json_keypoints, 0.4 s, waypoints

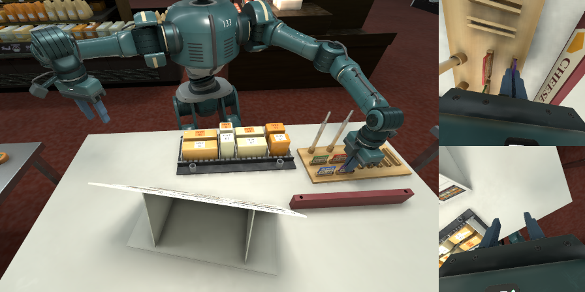R 300 -421 232, 0 1 -100, -60 -80 -1, 49. L 617 327 51, 0 1 -100, 97 -23 0, 4. Base. Camera 868 -210 595, -66 20 -73, 31 95 -2
{"right": {"points": [300.0, -422.1, 351.5, 320.8, -393.8, 231.7, 279.6, -449.0, 231.4]}, "left": {"points": [617.0, 325.9, 170.8, 628.4, 324.0, 50.8, 605.4, 329.4, 50.8]}, "base": [0.0, 0.0, 0.000]}

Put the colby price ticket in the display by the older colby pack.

{"right": {"points": [300.2, -421.9, 351.5, 320.9, -393.6, 231.7, 279.8, -448.9, 231.4]}, "left": {"points": [617.0, 326.0, 182.9, 626.6, 324.4, 62.9, 607.2, 329.0, 62.9]}}
